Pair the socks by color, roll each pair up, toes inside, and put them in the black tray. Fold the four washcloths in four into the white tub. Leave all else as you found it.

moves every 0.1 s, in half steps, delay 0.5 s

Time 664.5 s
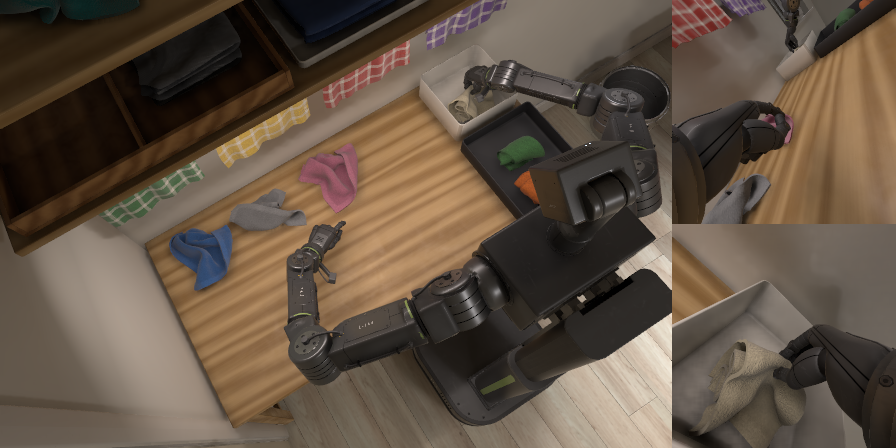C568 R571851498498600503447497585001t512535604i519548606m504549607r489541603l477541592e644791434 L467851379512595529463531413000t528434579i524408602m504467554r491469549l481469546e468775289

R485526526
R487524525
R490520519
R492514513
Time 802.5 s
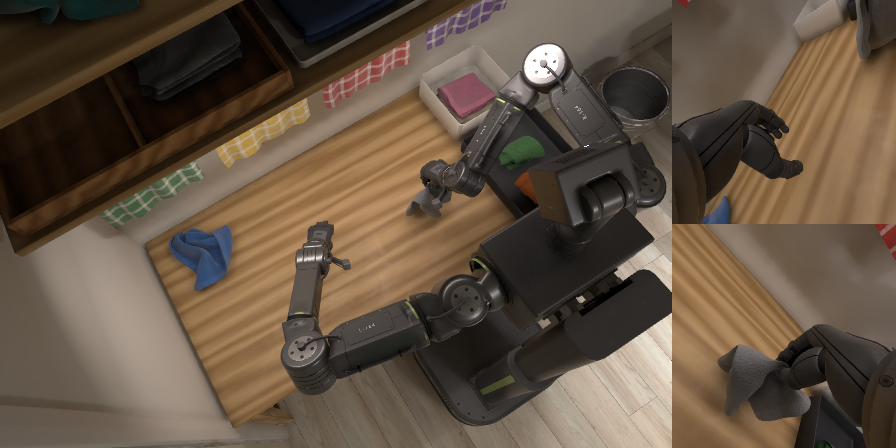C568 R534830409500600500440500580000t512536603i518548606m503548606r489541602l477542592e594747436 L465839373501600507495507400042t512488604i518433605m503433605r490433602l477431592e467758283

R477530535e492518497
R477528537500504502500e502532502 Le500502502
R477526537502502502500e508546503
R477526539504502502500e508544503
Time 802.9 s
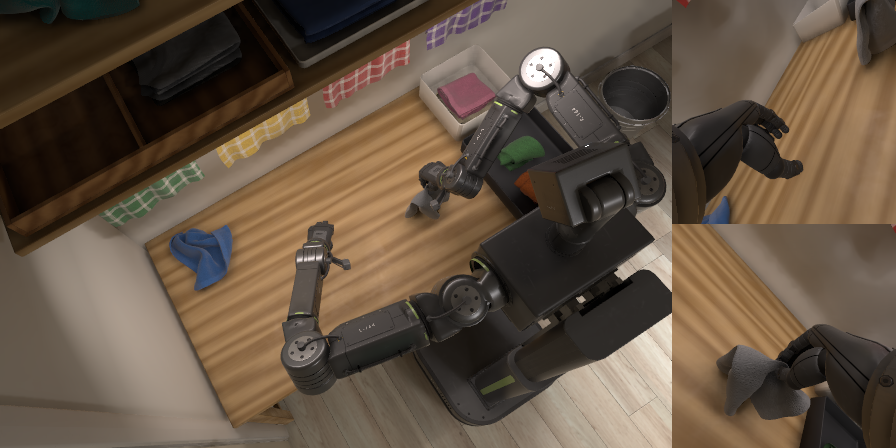C568 R533835410501600500440500580000t512536603i518548606m503548606r489541602l477542592e593751436 L465839373501600507495507400042t512488604i518433605m503433605r490433602l477431592e467758283

R477524539504502502500e506546501
R477524537504502502500e508542501
R477522537504502502500e506544499
R477522539505502505500e502540496
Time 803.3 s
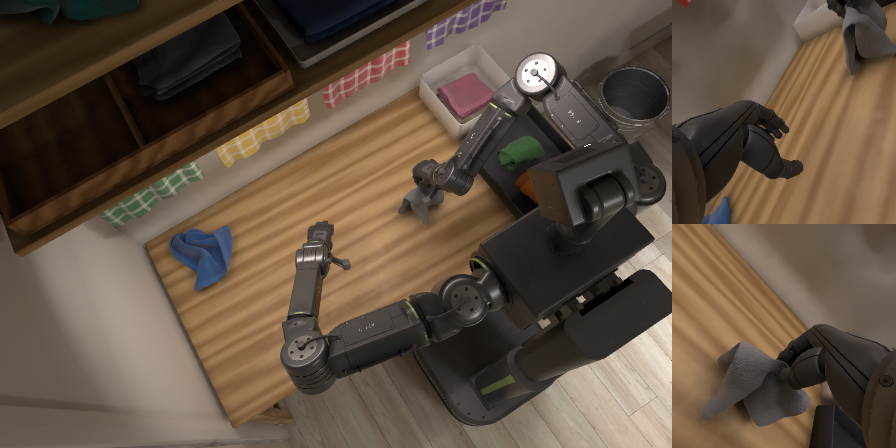C568 R529841415500600500441500581000t512536603i518548606m503548606r489541602l477542592e592754436 L465839373501600507495507400042t512488604i518433605m503433605r490433602l477431592e467758283

R477524539e503546494
R477524537503502504500e503540494
R477524537504502502500e503544492
R477524537504502502500e501544490
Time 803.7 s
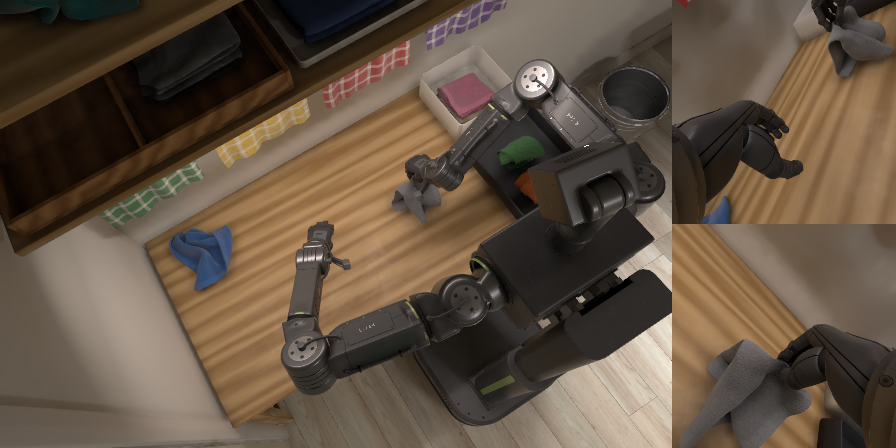C568 R525845421499600501442499581000t512536603i518548606m503548606r489541602l477542592e593762436 L465839373501600507495507400042t512488604i518433605m503433605r490433602l477431592e467758283

R479526538506502503500
R479526538
R479526538505500505500
R479526538
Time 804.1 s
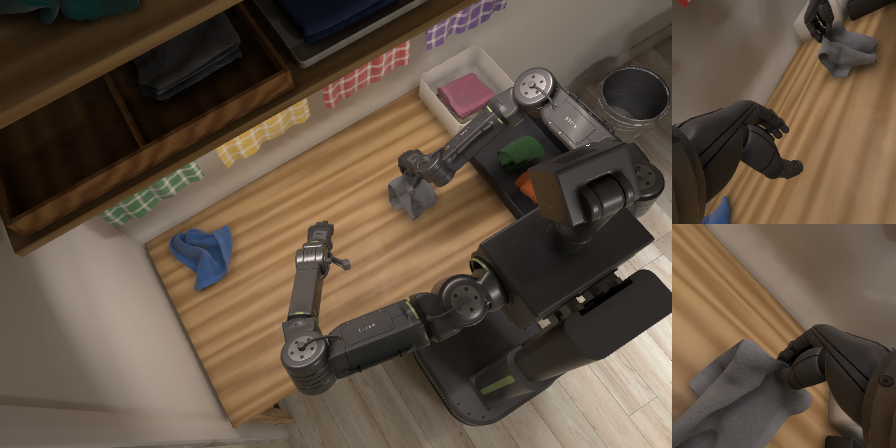C568 R520850429498600504443495582000t511536603i518548606m503548606r489541602l477542592e594769436 L465839373501600507495507400042t512488604i518433605m503433605r490433602l477431592e467758283

R479526536503502504500
R479528536503502504500
R480526532505502505500
R482524530505500505500
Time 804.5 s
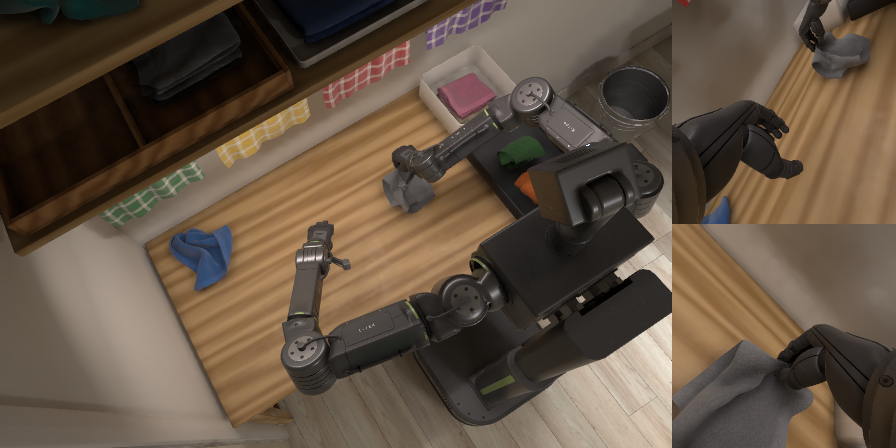C568 R515855436497600506444493583000t511536603i518548606m503548606r489541602l477542592e594776434 L465839373501600507495507400042t512488604i518433605m503433605r490433602l477431592e467758283

R487520523506500503500
R492514517504500502500r500499500
R497508510
R500502504502500502500
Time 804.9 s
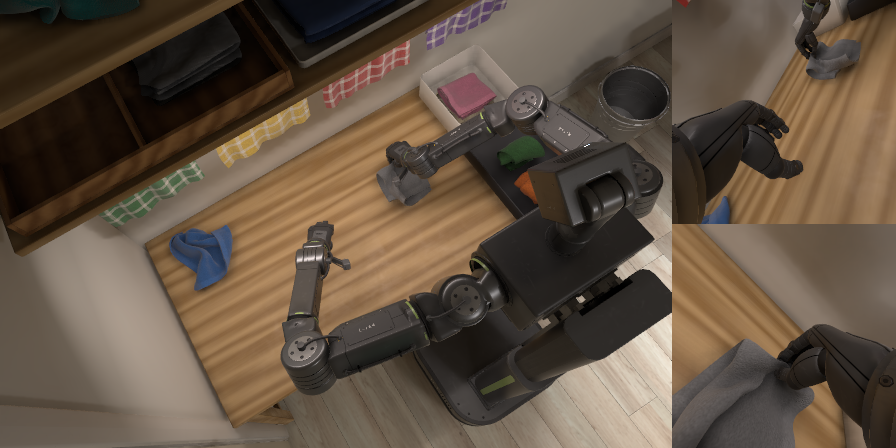C568 R511860443495600508445490583000t511536603i518548606m503548606r489541602l477542592e591780431 L465839373501600507495507400042t512488604i518433605m503433605r490433602l477431592e467758283

hold
hold
hold
R502500502t505526486i498481491m501490495r501500500l500501500
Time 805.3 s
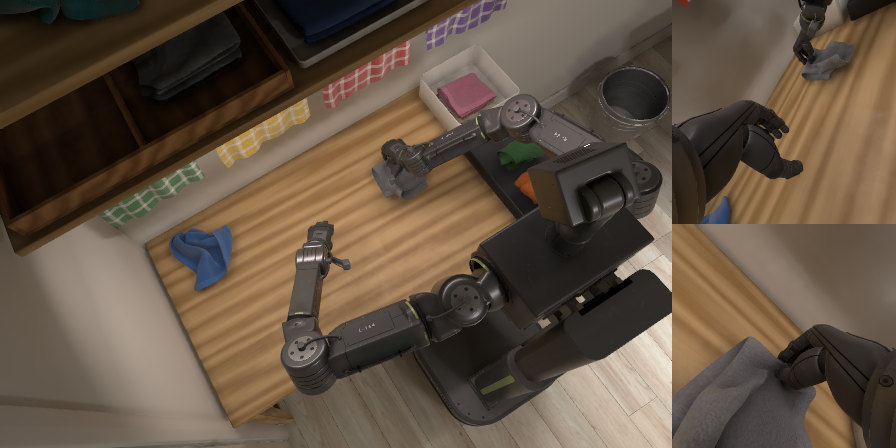C568 R508864447493599510445488582000t511536603i518548606m503548606r489541602l477542592e589784428 L465839373501600507495507400042t512488604i518433605m503433605r490433602l477431592e467758283

R500498504t503514494i499488495m501494497r500503500l499504500
R499498506t501495500i499501498m500503499r500511500l499510500e490494497
R499496506t500494501i498500499m500500499r500507500l500507500
R499496506t501487502i498506499m500506499r500510500l500509500
R500496504t501491502i499503500m500503500r500504500l501505500
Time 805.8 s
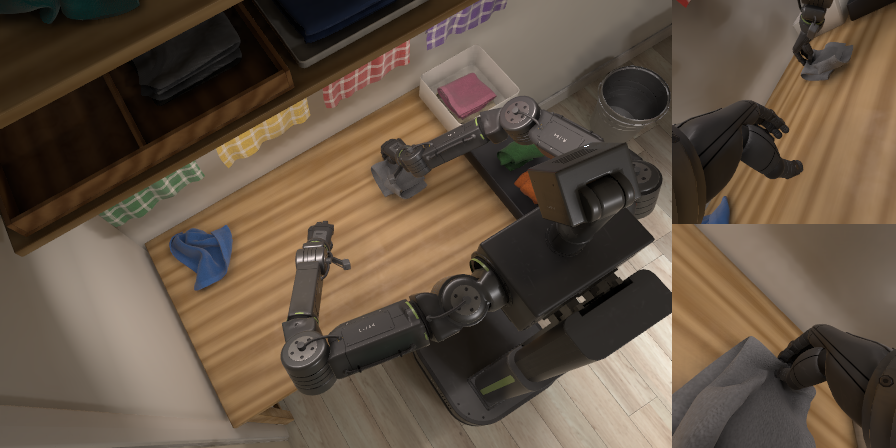C568 R507865448493599511445486582000t511536603i518548606m503548606r489541602l477542592e588784428 L465839373501600507495507400042t512488604i518433605m503433605r490433602l477431592e467758283

R500498504t501487501i499508500m500507500r500508500l500508500
R500498504t501492500i500502500m500502500r500503500l500503500
R499498506t501488499i500506500m500506500r500507500l500507500
Rt500485498i501510500m500510500r500509500l500510500
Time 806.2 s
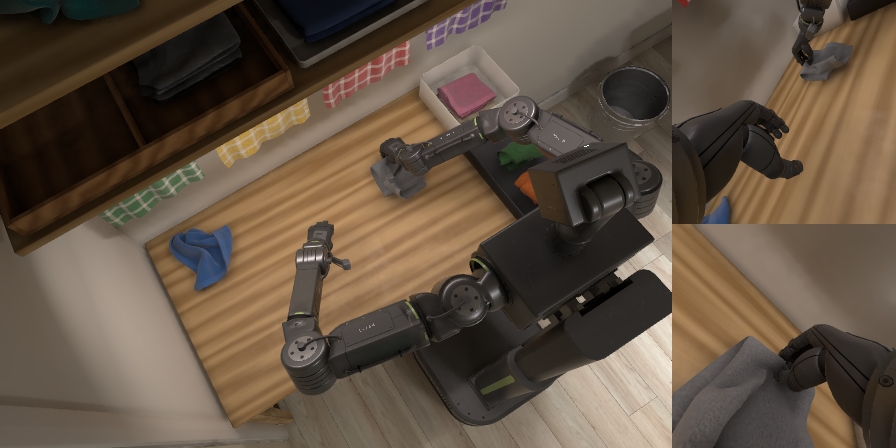C568 R507864449492599511445486582005t512532603i518550605m503550605r489549602l476549592e588784427 L465839373501600507495507400042t512488604i518433605m503433605r490433602l477431592e467758283

R501496504t500486498r500509500
Rl500506500
R502498500t500495500
R502496498i500499500m500499500r500499500l501500500
